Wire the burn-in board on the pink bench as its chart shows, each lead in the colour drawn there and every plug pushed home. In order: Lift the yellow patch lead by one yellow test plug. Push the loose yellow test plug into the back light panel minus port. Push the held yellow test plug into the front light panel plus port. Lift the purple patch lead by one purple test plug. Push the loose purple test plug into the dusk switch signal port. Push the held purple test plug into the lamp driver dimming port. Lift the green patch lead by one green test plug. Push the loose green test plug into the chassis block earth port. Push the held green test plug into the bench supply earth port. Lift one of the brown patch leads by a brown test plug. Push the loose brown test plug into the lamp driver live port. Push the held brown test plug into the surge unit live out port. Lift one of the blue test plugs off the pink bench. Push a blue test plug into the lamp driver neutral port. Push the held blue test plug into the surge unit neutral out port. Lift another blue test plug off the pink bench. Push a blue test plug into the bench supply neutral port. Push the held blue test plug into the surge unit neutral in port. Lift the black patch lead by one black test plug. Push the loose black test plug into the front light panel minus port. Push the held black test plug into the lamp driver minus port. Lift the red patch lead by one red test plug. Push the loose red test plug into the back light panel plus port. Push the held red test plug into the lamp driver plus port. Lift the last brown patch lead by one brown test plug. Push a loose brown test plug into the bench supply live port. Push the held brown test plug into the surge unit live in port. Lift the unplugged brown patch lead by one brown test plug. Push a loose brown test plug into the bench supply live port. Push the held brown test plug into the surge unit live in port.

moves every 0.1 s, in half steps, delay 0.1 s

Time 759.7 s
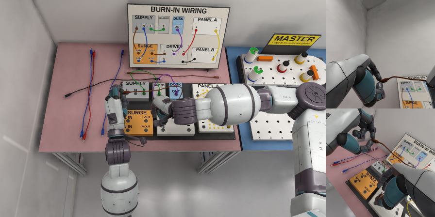C565 R516746350491598481470515594028t521534653i534582655m509582655e644689344 L478723369513540591540581458000t524456633i527430635m509444579e484791216

R478436513470542523500e497494501
R477436511470544523500
R479438511470544523500
R479440511471542521500
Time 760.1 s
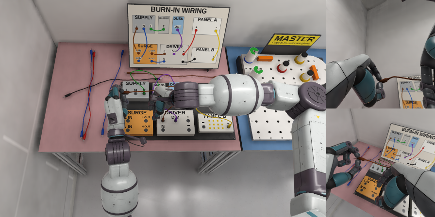C565 R510733352468589468495533594028t521533653i534582654m509582655e644689344 L478723369513540591540581458000t524456633i527430635m509444579e484792216

R478440509469542520500
R476440508468542522500
R475440510470542523500e493500502
R473444520473542522500e489498502
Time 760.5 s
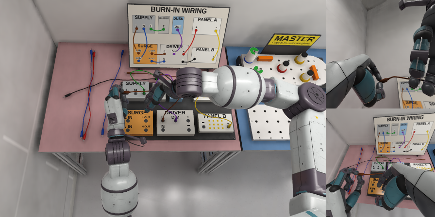C565 R504720354444574463516553583028t521533653i534582654m509582655e643690344 L477723369513540591540581458000t524456633i527430635m509444579e484792216

R466448534473540520500e479500505
R459466549477532517500e470506506
R455486564485522512500
R459500564493512506500 Lt501496499
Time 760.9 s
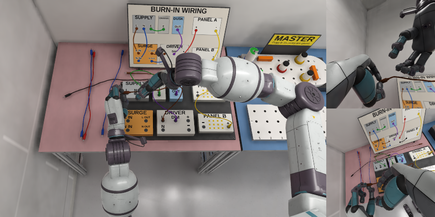C565 R497710361426560468527569567028t521533653i534582654m509582655e639690345 L478723368513540591540581458000t524456633i527430635m509444579e484792216

R470508553
R484508532
R495502513
hold
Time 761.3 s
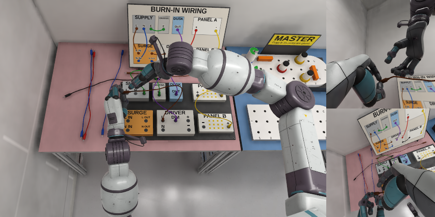C565 R491711371425558469528571565028t521533653i534582654m509582655e632692346 L477723369513540591540581458000t524456633i527430635m509444579e484792216

R501500498500500500500
R500502500
hold
R496508500
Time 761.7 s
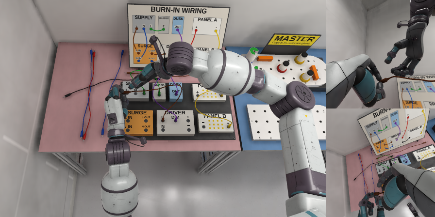C565 R491711371425558469528571565028t521533653i534582654m509582655e632692346 L478723369513540591540581458000t524456633i527430635m509444579e484791216

R485522499500498500500
R479536494
R473540492
R474536488501500498500e482510502
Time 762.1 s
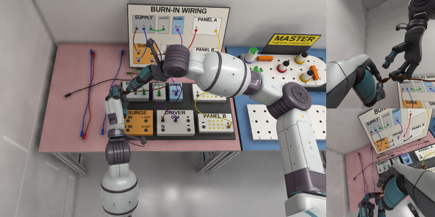C565 R488716370425558469528571565028t521533653i534582654m509582655e630694346 L478723369513540591540581458000t524456633i527430635m509444579e484791216

R477530487e483506500
R485520490500500500500e489506500
hold
hold
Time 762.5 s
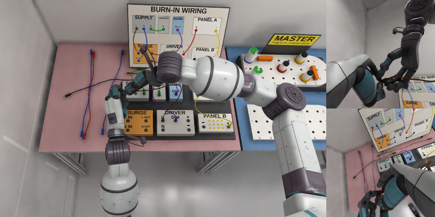C565 R484721368425559469528571565028t521533653i534582654m509582655e626696346 L477723369513540591540581458000t524456633i527430635m509444579e484791216

hold
Rt500504500i500497500m500496500
Rt500505500i500495500m500494500
Rt500505500
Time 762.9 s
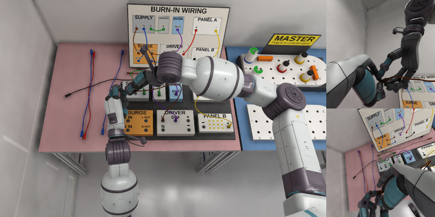C565 R484721368425558469528571565024t521535653i534580655m509580655e627696346 L478723369513540591540581458000t524456633i527430635m509444579e484792216

Rt500504500i500495500m500494500
Rt500504500i500495500m500494500
Rt500504500i500495500m500494500
Rt500504500i500495500m500494500
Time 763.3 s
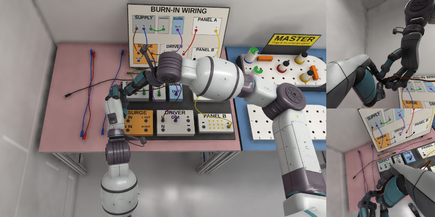C565 R484721368425558469528571565012t521541653i534574655m509572655e627696346 L478723369513540591540581458000t524456633i527430635m509444579e484792216

Rt500504500i500495500m500494500
Rt500504500i500495500m500499499
Rt500499500i500494500
Rt500502499i499499499m500496498
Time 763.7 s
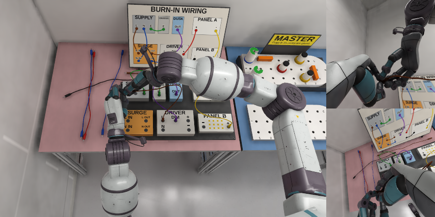C565 R484721368425558469528571565004t521544654i534568655m509569655e627696346 L477723369513540591540581458000t525456633i527430635m509444579e484792216

Rt500506498i499499498m499493498
Rt501508498i499499499
hold
Rm500497499
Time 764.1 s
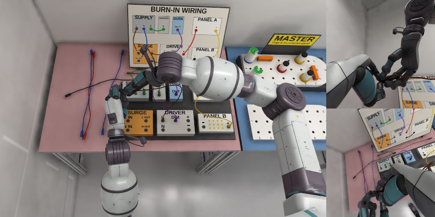C565 R484721368425558469528571565002t522545653i534568654m509567655e627696346 L478723369513540591540581458000t525456633i527430635m509444579e484792216

Ri499497499
hold
hold
hold
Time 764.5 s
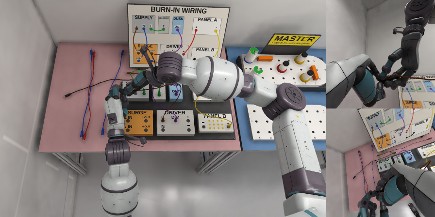C565 R484721368425558469528571565002t522545653i534568654m509567655e627696346 L478723369513540591540581458000t525456633i527430635m509444579e484792216

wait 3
Lt500498499i501503498
Lt499500500i500501500
Rt499506498m500496498 Lt500501500i500499500
Lt500501500
Lt500501500i500498500
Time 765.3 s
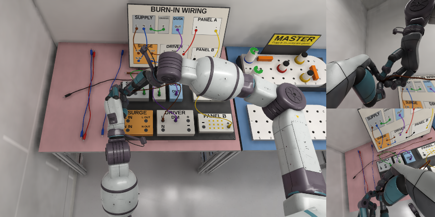C565 R484721368425558469528571565002t522545653i534568655m509567655e627696346 L478723369513540591540581458000t524457633i527430635m509444579e484792216

Lt500502500
Lt500506500i499495500m500500501
Lt500509500i499492500m500501506
Lt500506500m500502509
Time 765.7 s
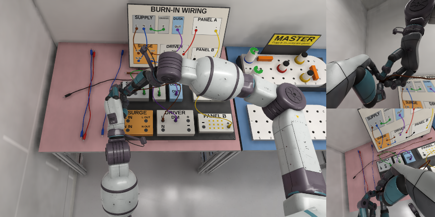C565 R484721368425558469528571565002t522545653i533568654m509567655e627696346 L478723369513540591540581458003t525460633i527427635m509444579e484792216

Lt500501500m500501509
Li500498500m500500507
Lm500499505
hold
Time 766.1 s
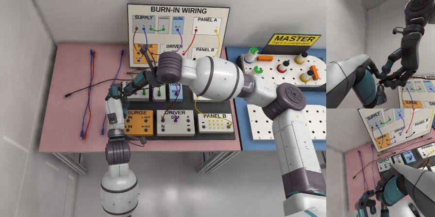C565 R484721368425558469528571565002t522545653i533568654m509567655e627696346 L478723369513540591540581458011t524464633i526420635m509446590e484792216

hold
L491502495
L474504484
R507498498503496497500 L457518471494496498500
